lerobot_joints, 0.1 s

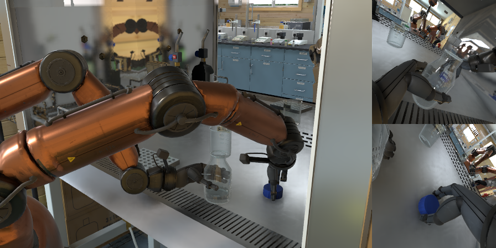R joints 24 53 3 61 17 38 -69, 641 -333 13, 1 1 -100, 86 51 1, 44, tips 12 9 104, 20 65 106, 5 65 105, -8 35 48. L joints -42 72 -11 100 6 -62 77, 528 -246 53, 32 -93 -16, -94 -33 0, 69, tips 13 2 105, 18 -78 105, 3 -81 105, -10 -82 102. Torso joints 149. Camera -122 -777 475, 67 67 -31, 70 -71 -1
{"right_j1.pos": 23.5, "right_j2.pos": 53.2, "right_j3.pos": 3.0, "right_j4.pos": 60.9, "right_j5.pos": 16.7, "right_j6.pos": 38.0, "right_j7.pos": -69.0, "right_grip.pos": 54, "right_thumb_x.pos": 12.5, "right_thumb_y.pos": 8.8, "right_thumb_z.pos": 104.4, "right_index_x.pos": 20.1, "right_index_y.pos": 65.1, "right_index_z.pos": 105.6, "right_middle_x.pos": 5.5, "right_middle_y.pos": 64.9, "right_middle_z.pos": 105.4, "right_ring_x.pos": -8.4, "right_ring_y.pos": 34.6, "right_ring_z.pos": 48.4, "left_j1.pos": -41.5, "left_j2.pos": 72.0, "left_j3.pos": -10.5, "left_j4.pos": 99.7, "left_j5.pos": 5.7, "left_j6.pos": -62.2, "left_j7.pos": 76.7, "left_grip.pos": 85, "left_thumb_x.pos": 12.8, "left_thumb_y.pos": 1.8, "left_thumb_z.pos": 104.7, "left_index_x.pos": 17.7, "left_index_y.pos": -77.8, "left_index_z.pos": 105.3, "left_middle_x.pos": 3.5, "left_middle_y.pos": -81.3, "left_middle_z.pos": 105.2, "left_ring_x.pos": -10.4, "left_ring_y.pos": -81.6, "left_ring_z.pos": 102.1, "t1.pos": 148.8}

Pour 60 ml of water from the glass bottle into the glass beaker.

{"right_j1.pos": 23.5, "right_j2.pos": 53.2, "right_j3.pos": 3.0, "right_j4.pos": 60.9, "right_j5.pos": 16.7, "right_j6.pos": 38.0, "right_j7.pos": -69.0, "right_grip.pos": 36, "right_thumb_x.pos": 13.5, "right_thumb_y.pos": 27.4, "right_thumb_z.pos": 102.2, "right_index_x.pos": 18.9, "right_index_y.pos": 54.3, "right_index_z.pos": 103.3, "right_middle_x.pos": 5.3, "right_middle_y.pos": 56.9, "right_middle_z.pos": 103.7, "right_ring_x.pos": -8.4, "right_ring_y.pos": 34.5, "right_ring_z.pos": 48.3, "left_j1.pos": -41.6, "left_j2.pos": 72.1, "left_j3.pos": -10.5, "left_j4.pos": 99.4, "left_j5.pos": 5.8, "left_j6.pos": -62.0, "left_j7.pos": 76.6, "left_grip.pos": 80, "left_thumb_x.pos": 12.8, "left_thumb_y.pos": -2.0, "left_thumb_z.pos": 104.7, "left_index_x.pos": 17.7, "left_index_y.pos": -80.3, "left_index_z.pos": 105.4, "left_middle_x.pos": 3.5, "left_middle_y.pos": -76.4, "left_middle_z.pos": 105.2, "left_ring_x.pos": -10.4, "left_ring_y.pos": -76.7, "left_ring_z.pos": 102.1, "t1.pos": 148.8}
